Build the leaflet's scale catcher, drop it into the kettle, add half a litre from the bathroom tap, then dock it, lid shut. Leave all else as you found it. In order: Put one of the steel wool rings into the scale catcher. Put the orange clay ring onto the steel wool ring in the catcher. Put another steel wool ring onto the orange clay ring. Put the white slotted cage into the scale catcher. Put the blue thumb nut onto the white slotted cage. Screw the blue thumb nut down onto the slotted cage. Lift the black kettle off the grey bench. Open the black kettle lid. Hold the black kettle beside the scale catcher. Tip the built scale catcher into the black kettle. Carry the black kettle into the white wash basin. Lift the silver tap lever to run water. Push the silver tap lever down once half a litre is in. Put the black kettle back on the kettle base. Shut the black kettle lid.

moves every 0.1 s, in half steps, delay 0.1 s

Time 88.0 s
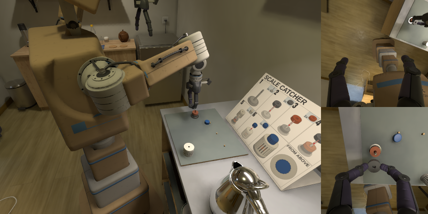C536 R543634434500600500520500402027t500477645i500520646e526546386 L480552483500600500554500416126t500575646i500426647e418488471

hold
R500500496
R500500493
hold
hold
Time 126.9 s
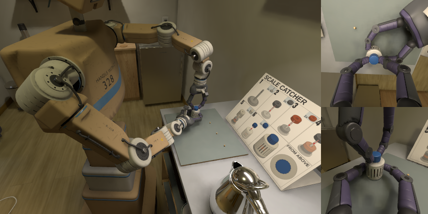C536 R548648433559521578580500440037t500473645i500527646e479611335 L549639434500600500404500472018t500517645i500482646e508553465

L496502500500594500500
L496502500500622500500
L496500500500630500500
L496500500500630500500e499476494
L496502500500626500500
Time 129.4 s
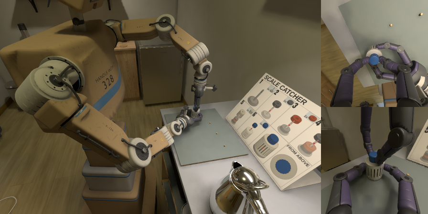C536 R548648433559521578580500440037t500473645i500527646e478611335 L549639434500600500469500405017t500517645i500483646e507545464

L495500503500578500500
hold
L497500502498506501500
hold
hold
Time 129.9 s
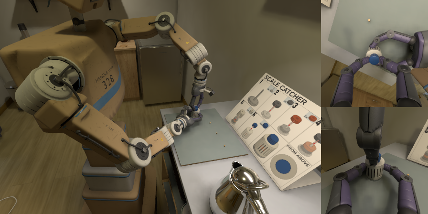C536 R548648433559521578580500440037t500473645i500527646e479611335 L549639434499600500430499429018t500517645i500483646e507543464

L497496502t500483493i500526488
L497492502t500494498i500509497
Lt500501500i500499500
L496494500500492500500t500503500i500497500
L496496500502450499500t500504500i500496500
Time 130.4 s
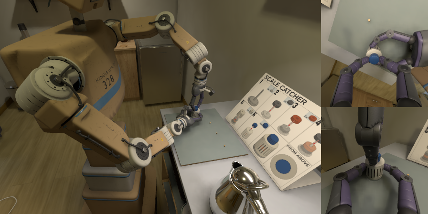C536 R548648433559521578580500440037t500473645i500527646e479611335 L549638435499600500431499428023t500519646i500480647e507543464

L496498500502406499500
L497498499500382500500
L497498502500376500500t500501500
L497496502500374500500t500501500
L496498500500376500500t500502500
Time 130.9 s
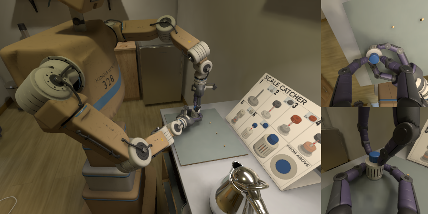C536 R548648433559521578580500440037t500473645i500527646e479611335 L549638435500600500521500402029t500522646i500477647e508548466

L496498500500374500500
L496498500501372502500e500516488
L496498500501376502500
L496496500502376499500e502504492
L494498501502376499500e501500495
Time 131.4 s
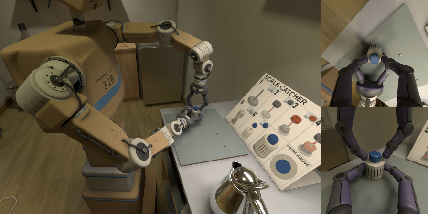C536 R548648433559521578580500440037t500473645i500527646e479611335 L549638434500600500597500476030t500524646i500477647e508552465

L495498503500374500500e498498497
L496498500498374501500e497502495
L497496502500374500500e499502494
L496498500501374502500e500504488
L496496500500372500500e499504494
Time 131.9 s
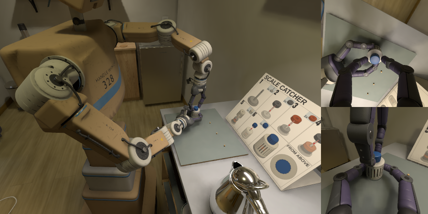C536 R548648433559521578580500440037t500473645i500527646e479611335 L549639435500600500565500576030t500524646i500477647e508551465

L496496500500372500500e501504495
L495496503500374500500e498502497
L496500500500374500500e500502493
L496496500500374500500e499504494
L496498500500374500500e496504493
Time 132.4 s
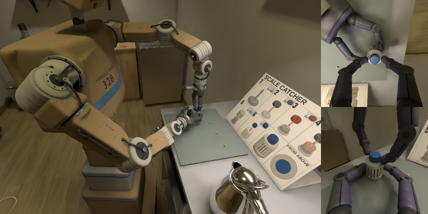C536 R548648433559521578580500440037t500473645i500527646e479611335 L549639434500600500461500592030t500524646i500477647e508551465

L497496502500374500500e499502494
L496498500500374500500e500502493
L496498500500374500500
L496496500500372500500e500510493
L494498501500384500500
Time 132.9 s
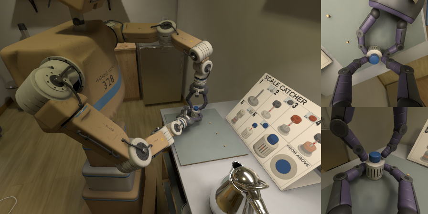C536 R548648433559521578580500440037t500473645i500527646e479611335 L549639434500600500400500505030t500524646i500477647e508552465

L497496502500424500500
L497498502500470500500
hold
hold
Lt500496500i500505500
hold
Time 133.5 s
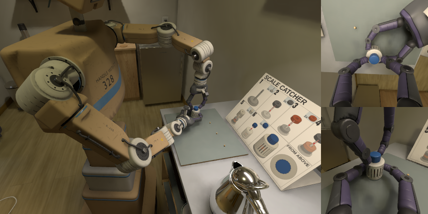C536 R548648433559521578580500440037t500473645i500527646e479611335 L549638435499600500404500472030t500524646i500477647e508553465

Lt500496500i500505500
Lt500496500i500501500
Lt500495500i500499500
Lt500496498i500509497
Lt500488495i500523491
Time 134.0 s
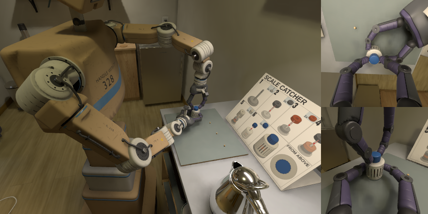C536 R548648433559521578580500440037t500473645i500527646e479611335 L549638434499600500404500472022t500518646i500479647e508553465

Lt500481491i500534483
Lt500478490i500534482
L494498501t500477489
L494500501
L496502500
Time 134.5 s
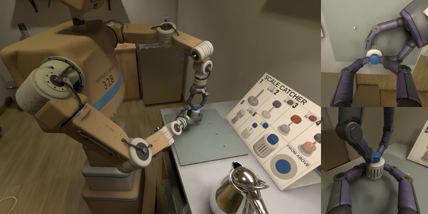C536 R548648433559521578580500440037t500473645i500527646e479611335 L549639435499600500404500472018t500518645i500483646e508553465

L496502500500508500500t500478490
L496502500500548500500
L494500501500594500500
L494500501500620500500
L494500501500626500500
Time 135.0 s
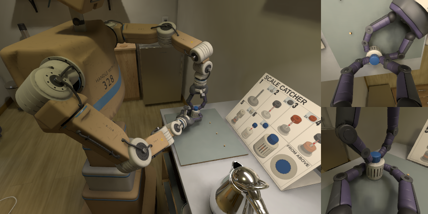C536 R548648433559521578580500440037t500473645i500527646e479611335 L549639434500600500401500514018t500518645i500483646e508552465

L494500501500628500500e497476495
L497500502498628501500
L497500502498628501500
L497500502500628500500e499496494
L496500500500626500500e501504495
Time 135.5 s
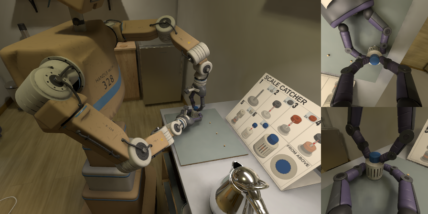C536 R548648433559521578580500440037t500473645i500527646e479611335 L549639434500600500469500595018t500518645i500483646e507546465

L496500500500628500500e502508496
L496500500500628500500e502506496
L496500500500624500500e502504496
L496500500500630500500e502506496
L496500500500630500500e502506496
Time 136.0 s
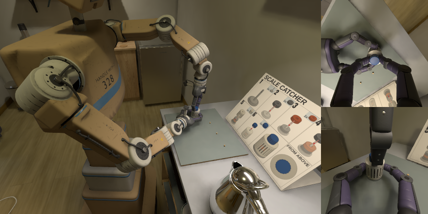C536 R548648433559521578580500440037t500473645i500527646e479611335 L549639435500600500571500571018t500518645i500483646e507546465

L496500500500628500500e502506496
L496500500500626500500
L496500500500626500500e502506496
L494500501500628500500
L496500500500626500500e503510498
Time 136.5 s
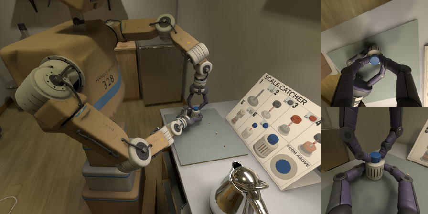C536 R548648433559521578580500440037t500473645i500527646e479611335 L549639434500600500594500467018t500518645i500483646e507546465

L496500500500626500500
L496500500500628500500e503510498
L494500501500628500500e501508497
L494500501498626501500e502508499
L494500501500628500500e501504497
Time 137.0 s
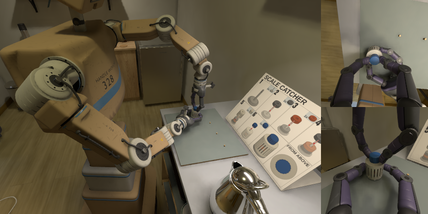C536 R548648433559521578580500440037t500473645i500527646e479611335 L549639434500600500513500401018t500518645i500483646e507546465

Rt500517494i500477493 L494500501500630500500
L494500501500618500500
L497500502500574500500
L497500502500534500500
hold
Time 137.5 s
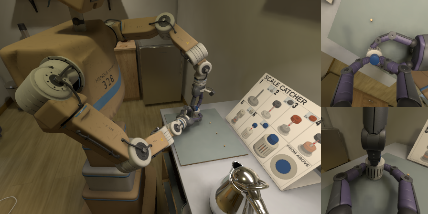C536 R548648433559521578580500440037t500473645i500527646e478611335 L549639434500600500431500428018t500518645i500483646e507544464

hold
L494494501t500483493i500525489
L494492501t500494498i500509497
L496492500t500501500i500499500
L496494500500492500500t500503500i500498500
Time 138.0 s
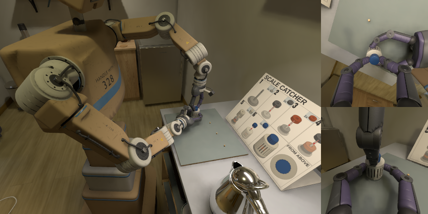C536 R548648433559521578580500440037t500473645i500527646e479611335 L549639435500600500430500429020t500518645i500482646e507543464

L496496500500450500500t500504500i500498500
L497496502500404500500
L498496501500380500500t500501500
L498498501500376500500i500500499
L496498500500376500500t500501500i500498500
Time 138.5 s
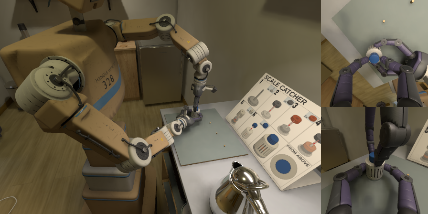C536 R548648433559521578580500440037t500474645i500527646e479611335 L549638434500600500489500401026t500522645i500479646e507547465

L496498500500376500500
L496498500500374500500
L495498503501372502500e502512492
L497496502501374502500i500499500
L496496500500374500500t500501500e499502494
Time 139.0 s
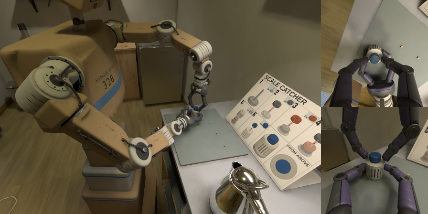C536 R548648433559521578580500440037t500474645i500528646e479611335 L549639435499600500584500446029t500523645i500478646e508551465

Re500498504 L494498501502376499500e499500494
L495498503502374499500e498498497
L496500500500374500500e497506495
L497494499500372500500e501504490
L496496500500372500500e498502492
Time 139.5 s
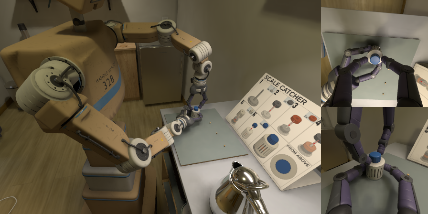C536 R548648433559521578580500440037t500474645i500528646e479611335 L549639435500600500586500551030t500524646i500477646e508551465

L494498501500376500500e500502496
L494498501500374500500e497504495
L497496502498376501500e499504494
Re502498503 L496498500500374500500e499504491
L496498500500372500500e499504494
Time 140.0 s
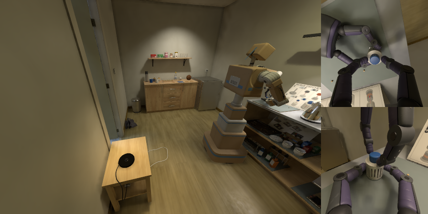C525 R869641596559521578580500440037t500474645i500528646e799604498 L870632597500600500493500600030t500524646i500477646e829545628

L496498500500374500500e500504496
L498494501500374500500e500500493
L496498500500374500500e500502493
L496498500500372500500
L497496502500374500500
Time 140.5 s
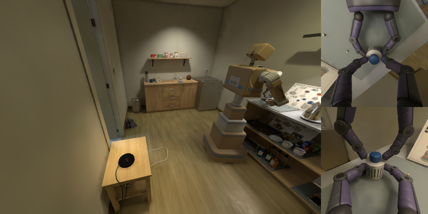C525 R869642596559521578580500440037t500474645i500528646e799605497 L870632597500600500407500538030t500524646i500477646e829545628

L494500501500382500500
L494498501500424500500
L494498501500468500500
hold
hold
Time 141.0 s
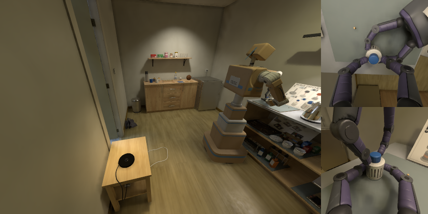C525 R869642596559521578580500440037t500474645i500528646e799605497 L870633597499600500404499471030t500524646i500477646e829549628

L496496500t500496500i500505500
hold
hold
Lt500496501i500499500
hold
Lt500496500i500499500
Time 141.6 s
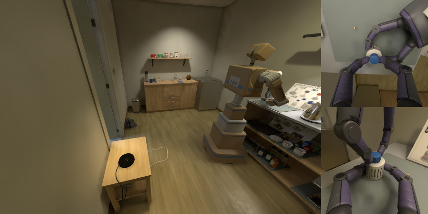C525 R869642596559521578580500440037t500474645i500528646e799605497 L870632597500600500404500472023t500519646i500479647e829549627

Lt500496498i500507498
Lt500488495i500520493
Lt500480491i500531486
Lt500477489i500534483
hold
L496498500t500477489
L497500502
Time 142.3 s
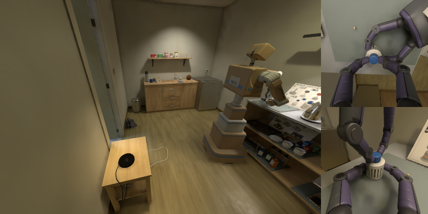C525 R869642596559521578580500440037t500474645i500528646e799605497 L870632597500600500404500472018t500516645i500481646e829549627

L494502501
Rt500516495i500475492 L494504501500508500500e500498496
L497504502500548500500e499490494
L497502502500594500500
L496500500499622498500
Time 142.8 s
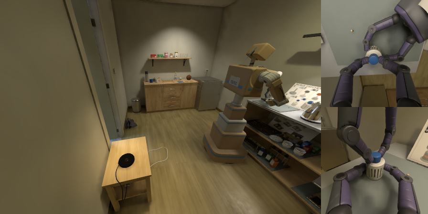C525 R869641596559521578580500440037t500474645i500528646e799605497 L870633597499600500400499503018t500516645i500481646e829546627

L496500500499628498500
L496502500500626500500
L496500500500628500500
L496500500500628500500
L496500500500628500500
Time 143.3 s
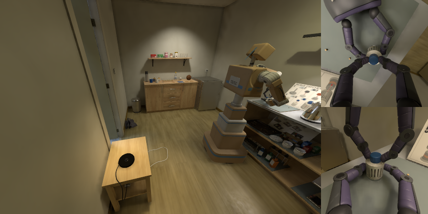C525 R869642596559521578580500440037t500474645i500528646e799605497 L870633597500600500458500591018t500516645i500481646e828541628

L494502501500628500500e499500494
L493500500500628500500
L493502500500628500500e500508496
L496500500500628500500
L494502501500628500500e501510497
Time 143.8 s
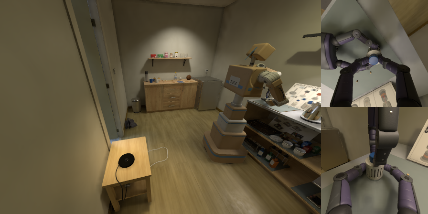C525 R869642595559521578580500440037t500474645i500528646e799605497 L870633597500600500563500578018t500516645i500481646e828540627

L493502500500628500500
L494502501500628500500e500508496
L494500501500628500500e500508496
L494502501500626500500e500510496
L492502502500626500500e500508496
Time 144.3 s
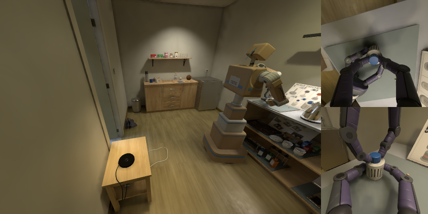C525 R869642596559521578580500440037t500474645i500527646e799605497 L870633597500600500598500478018t500516645i500482646e828540627

Re500500504 L492502502500628500500e500506493
L492502502500628500500e500504496
L494500501500626500500e500506496
L495500503500626500500e500506496
L495500503500628500500e500508496
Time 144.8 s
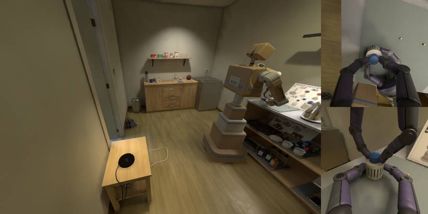C525 R869642596559521578580500440037t500473645i500527646e799605497 L870633597500600500524500403017t500516645i500482646e828540627

L495500503500628500500
L497500502500626500500e500496493
L497500502500616500500
L497500502500574500500
L497500502500532500500
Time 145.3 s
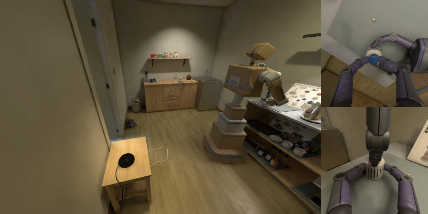C525 R869642596559521578580500440037t500473645i500527646e799604498 L870633597499600500432500427017t500516645i500482646e828538626

hold
hold
L496496500t500483493i500525489
L496492500t500494498i500509497
Lt500501500i500499500
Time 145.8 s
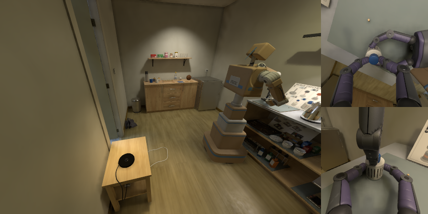C525 R869642596559521578580500440037t500473645i500527646e799604497 L869633597499600500430499429019t500516646i500481646e828537626

L497494502499492498500t500503500i500497500
L497494502500454500500t500504500i500497500
L496496500500412500500
L497498499502388499500
L498498501502382499500t500503500
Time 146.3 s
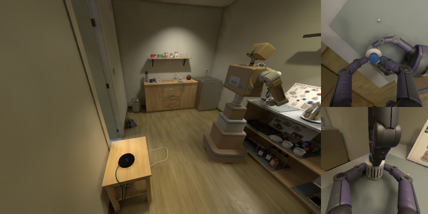C525 R869642596559521578580500440037t500473645i500527646e799604497 L870633597500600500473500404027t500521646i500477646e828540627

L497498502500382500500
L496498500500382500500
L496498500500384500500t500501500
L496498500501384502500
L495496503501382502500e499508491
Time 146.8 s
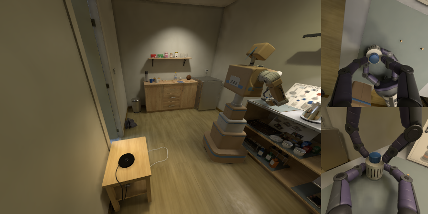C525 R869642596559521578580500440037t500473645i500527646e799604497 L870633597500600500570500428030t500524646i500477646e829545628

L494498501500384500500
L496496500502384499500e500498493
L496498500500384500500
L496496500500384500500e497500495
L494498501500382500500e498502497
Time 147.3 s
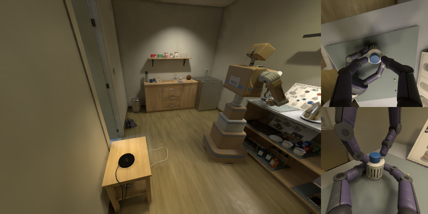C525 R869642596559521578580500440037t500473645i500527646e799605497 L870633597500600500597500522030t500524646i500477646e829546628

L497496502500382500500e499498494
L496498500500382500500
L496496500500382500500e500504493
L494500501501384502500e498502489
L497496502500382500500e501498495
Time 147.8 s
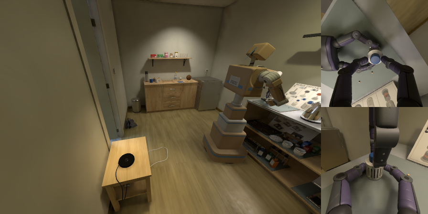C525 R869642596559521578580500440037t500473645i500527646e799605497 L870633597500600500530500596030t500524646i500477646e829545628

L496496500500384500500e500504493
L496496500500382500500e498502492
L496498500500384500500e499502491
L496498500500384500500e500502493
L494498501500382500500
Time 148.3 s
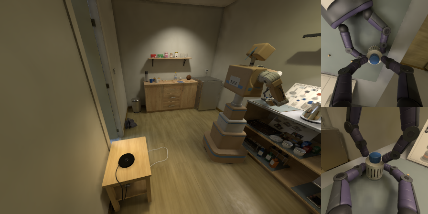C525 R869642596559521578580500440037t500473645i500527646e799605497 L870632597500600500434500575030t500524646i500477646e829545627

L494498501500382500500e502504496
L497496502500390500500
L497496502500432500500e501496495
L496498500500472500500
hold
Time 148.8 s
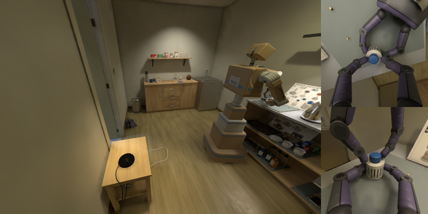C525 R869642596559521578580500440037t500473645i500527646e799605497 L870633597499600500401499511030t500524646i500477646e829545627

hold
Lt500495500i500504500
hold
Lt500495500i500504500
Lt500495500i500499500
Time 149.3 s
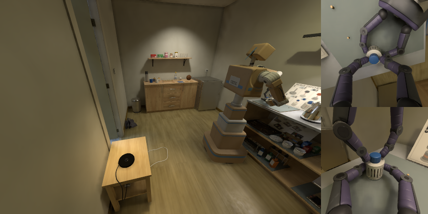C525 R869642596559521578580500440037t500473645i500527646e799605497 L870632597499600500401499511023t500519646i500479646e829545627

Lt500498500i500499500
Lt500492497i500513496
Lt500485493i500527489
Lt500478489i500535482
Li500533483
L496498500t500478489i500533483
L496500500
L496502500
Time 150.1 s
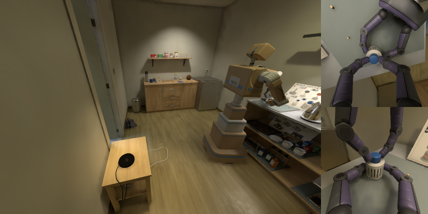C525 R869642596559521578580500440037t500473645i500527646e799605497 L870633597499600500401499511018t500516645i500481646e829545627

L496504500500508500500
L496504500500548500500
L497502502499592498500
L496502500499616498500
L496502500500624500500
L496502500500626500500
